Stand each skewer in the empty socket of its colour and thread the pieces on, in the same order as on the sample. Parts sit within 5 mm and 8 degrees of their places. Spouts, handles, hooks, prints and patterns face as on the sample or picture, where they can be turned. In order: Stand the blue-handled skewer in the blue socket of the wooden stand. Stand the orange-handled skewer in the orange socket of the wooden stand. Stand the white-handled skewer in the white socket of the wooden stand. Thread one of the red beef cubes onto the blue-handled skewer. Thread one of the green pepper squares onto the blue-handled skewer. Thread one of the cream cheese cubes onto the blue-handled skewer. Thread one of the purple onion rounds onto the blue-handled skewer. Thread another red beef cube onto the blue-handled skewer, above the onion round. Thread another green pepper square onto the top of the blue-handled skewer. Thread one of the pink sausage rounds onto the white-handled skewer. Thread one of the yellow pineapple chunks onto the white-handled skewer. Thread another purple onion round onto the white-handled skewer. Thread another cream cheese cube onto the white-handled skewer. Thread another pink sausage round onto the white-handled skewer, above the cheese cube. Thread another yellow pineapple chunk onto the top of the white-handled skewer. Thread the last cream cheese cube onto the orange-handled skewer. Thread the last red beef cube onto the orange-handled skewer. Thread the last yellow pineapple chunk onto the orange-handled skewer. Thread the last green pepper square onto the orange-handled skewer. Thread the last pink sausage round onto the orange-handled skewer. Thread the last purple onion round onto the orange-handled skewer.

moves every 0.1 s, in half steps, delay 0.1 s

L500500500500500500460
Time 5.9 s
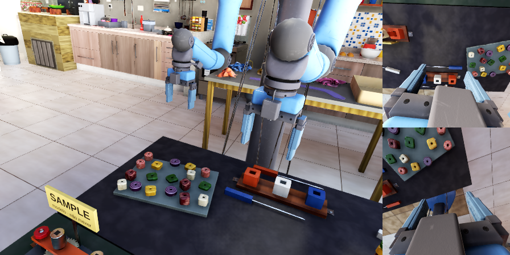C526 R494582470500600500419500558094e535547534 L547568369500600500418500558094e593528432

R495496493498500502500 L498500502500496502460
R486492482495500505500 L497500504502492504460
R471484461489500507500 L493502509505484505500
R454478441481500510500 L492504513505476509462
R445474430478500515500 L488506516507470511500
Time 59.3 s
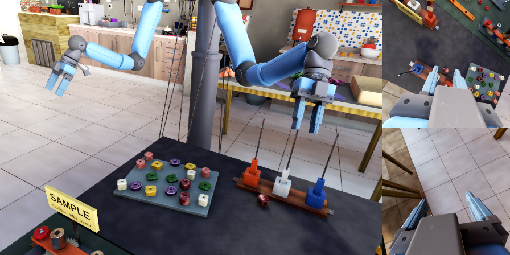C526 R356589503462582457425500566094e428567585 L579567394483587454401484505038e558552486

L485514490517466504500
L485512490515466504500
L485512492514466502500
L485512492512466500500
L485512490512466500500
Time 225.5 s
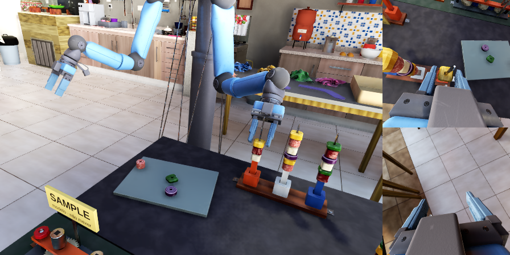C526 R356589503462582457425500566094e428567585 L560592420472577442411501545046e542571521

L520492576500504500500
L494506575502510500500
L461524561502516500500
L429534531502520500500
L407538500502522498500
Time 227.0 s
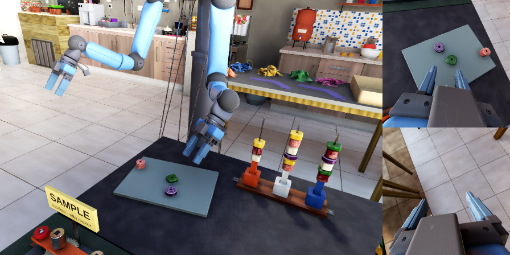C526 R356589503462582457425500566094e428567585 L504612421450577461439500580046e533573525

L432520472498512502500
L455512482498508500500
L479506491500504500500
hold
hold
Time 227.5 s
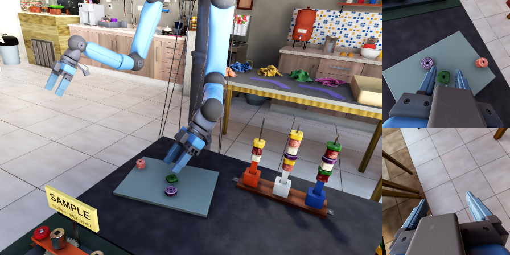C526 R356589503462582457425500566094e428567585 L490617416446577466446500584046e530571516

hold
hold
L500512498500504500500
L500528498500506500500
L500538500
L500542500
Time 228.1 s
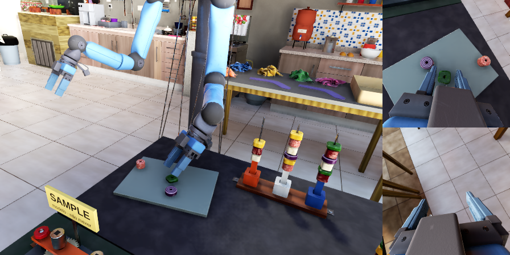C526 R356589503462582457425500566094e428567585 L490621416445577467449500586046e530570515

L500534500
L500524500
L500512502
hold
hold
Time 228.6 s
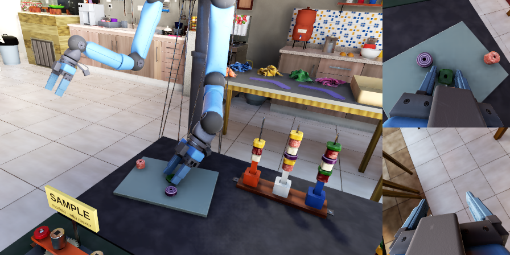C526 R356589503462582457425500566094e428567585 L490628416445577467449500586046e530570514

L500500500500500500486
hold
hold
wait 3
L500498502500500500497
L500498502500500500497
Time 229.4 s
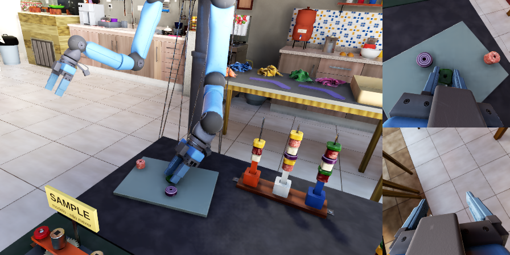C526 R356589503462582457425500566094e428567585 L490628416445577467449500586034e530570514

L500500500
hold
hold
L500482500
L502460500
L510434501
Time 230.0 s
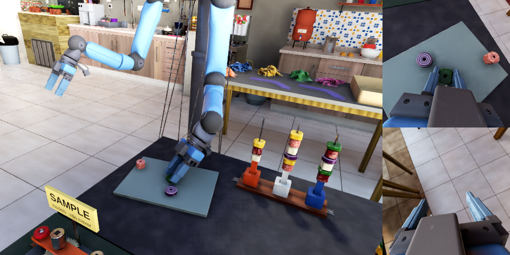C526 R356589503462582457425500566094e428567585 L490626416445577467449500586034e530570514

L520414501500496500500
L541410503500490500500
L561414502502486498500
L571420503502484498500
L575422502502482498500
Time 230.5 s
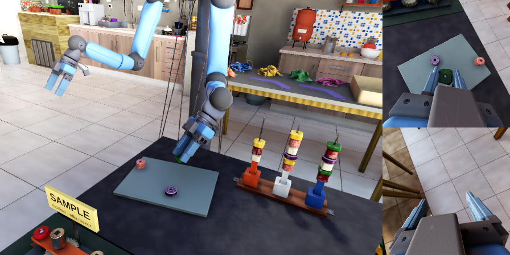C526 R356589503462582457425500566094e428567585 L499605416448577464443500582034e532571517

L575424502502482500500
L575422502502482500500
L575422502502482500500
L575422502500482500500
L577422500500482498500
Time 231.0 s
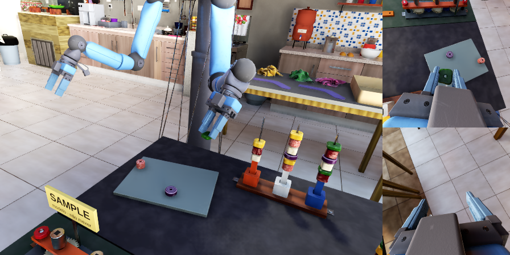C526 R356589503462582457425500566094e428567585 L519583417455578456430500571034e536570515

L579424502500482500500
L583432501498480500500
L589442503498478500500
L595460504498478500500
L595478504498478502500
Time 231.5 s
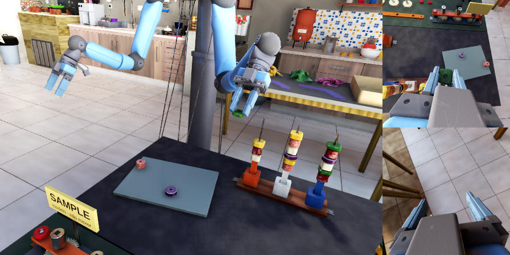C526 R356589503462582457425500566094e428567585 L542564417464578448418501557034e543568508

L575494502498482502500
L551500502498488500500
L524502501
L506500501500498500500
L500500500
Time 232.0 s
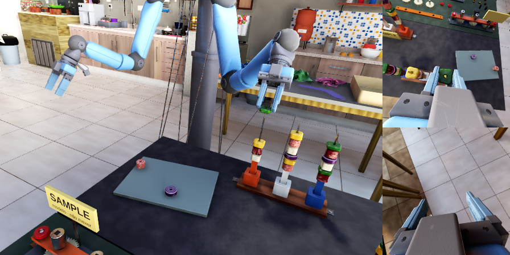C526 R356589503462582457425500566094e428567585 L559562418471576442411500545034e548567508

hold
L500502500
L498510502
L498520502
L500524500
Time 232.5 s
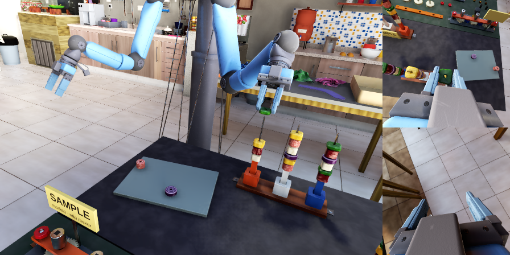C526 R356589503462582457425500566094e428567585 L559563418471576442411500545034e548567508

L500526500
L500530502
L500540502
L500560500
L500572498
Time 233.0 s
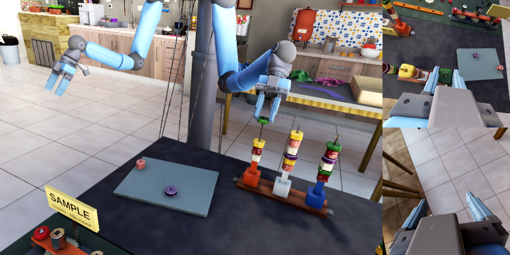C526 R356589503462582457425500566094e428567585 L559572418471576442411500545034e546569512

L500572500
L500562500
L500546500
L500532500
hold
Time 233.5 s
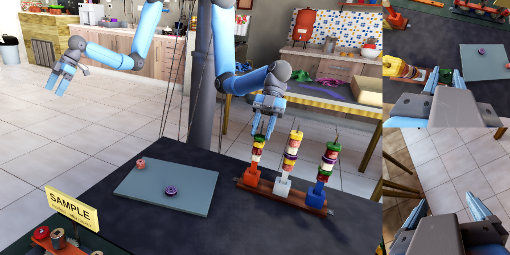C526 R356589503462582457425500566094e428567585 L559586418471576442411500545034e543571518

L498510500
hold
L500508500
L500508500502500500511
hold
hold
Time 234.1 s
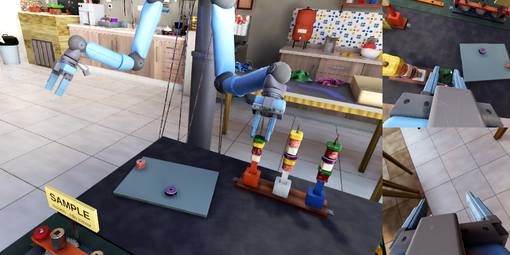C526 R356589503462582457425500566094e428567585 L559587418471576442411501545034e543571519

hold
L500498502
L508494515
L514490532500500500497
L517486552
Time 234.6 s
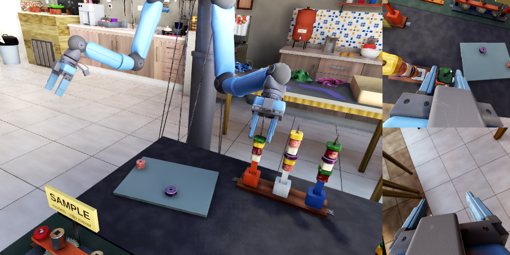C526 R356589503462582457425500566094e428567585 L559588419471576442411500545045e542571520

L510486563
L479492555
L445500539
L418512525
L403520514
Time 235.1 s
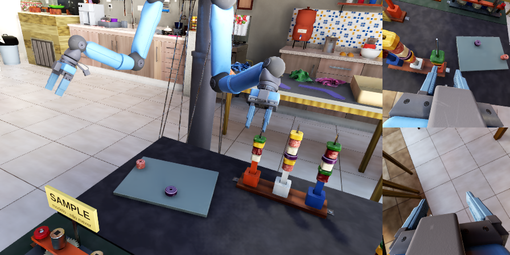C526 R356589503462582457425500566094e428567585 L556585433471576442411500545042e537573530

L396526505
L397530499
L399534497
L399536495
L398536493
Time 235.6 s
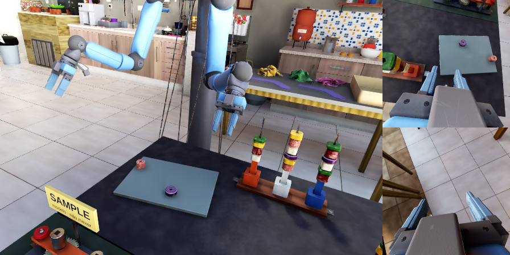C526 R356589503462582457425500566094e428567585 L529593435472577442411501545042e532574543

L398534493
L398536493
L398536493
L398534493
L398534493
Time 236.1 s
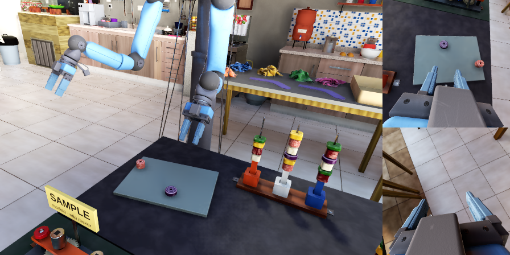C526 R356589503462582457425500566094e428567585 L501603433472577442411501545042e533574544

L398534491
L398534493
L400532493
L406530494
L429524495
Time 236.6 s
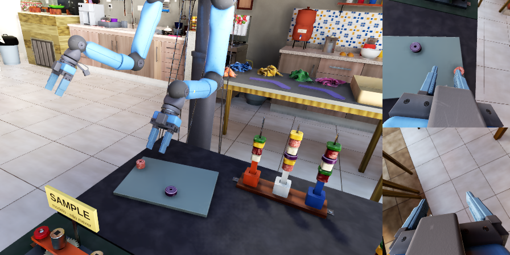C526 R356589503462582457425500566094e428567585 L473612432472577442411501545042e529574535

L453516498
L478506499
hold
hold
hold
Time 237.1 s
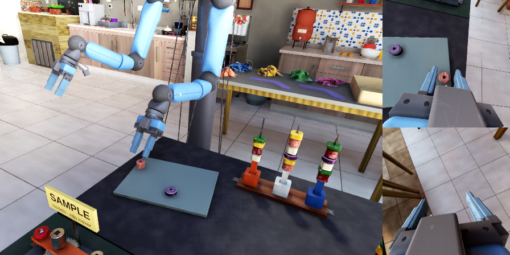C526 R356589503462582457425500566094e428567585 L461616431471576442411501545042e525573530

hold
L500514502
L500530502
L500540502
L500542500
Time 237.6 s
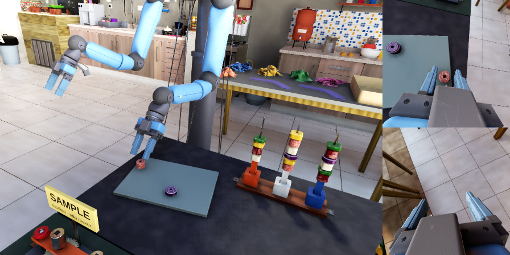C526 R356589503462582457425500566094e428567585 L461619431471577442411500545042e525573530

L502536500
L502524500
L500512502
hold
hold
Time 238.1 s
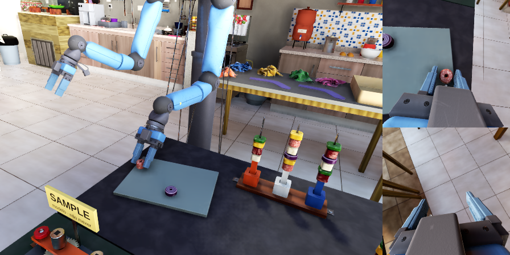C526 R356589503462582457425500566094e428567585 L462627431471576442411500545042e525573530

L500498500500500500484
hold
hold
hold
hold
hold
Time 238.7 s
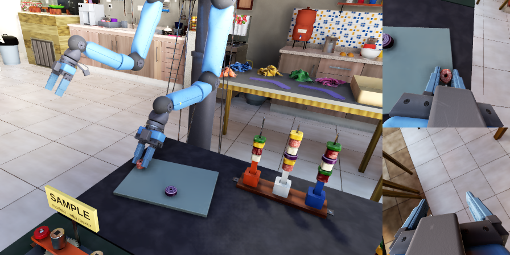C526 R356589503462582457425500566094e428567585 L461627431471577442411500545029e525573530

hold
L500500500500500500496
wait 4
L502482500500500500507
L504462499
L514436498
L528418496
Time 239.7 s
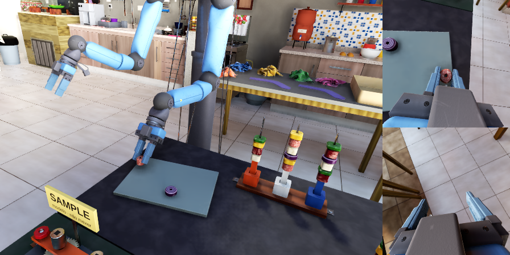C526 R356589503462582457425500566094e428567585 L462622431471577442411500545029e525573530

L552420493
L575430490
L587440489
L589442489
L589444489
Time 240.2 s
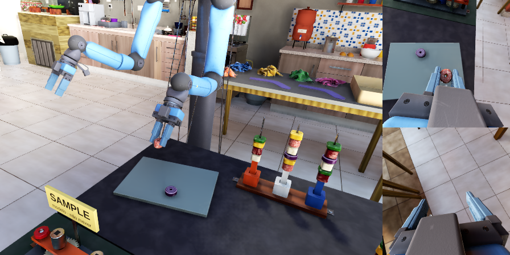C526 R356589503462582457425500566094e428567585 L480602429471576443411500545029e529574534

L589444489
L589444487
L589444487
L591444488
L591444488
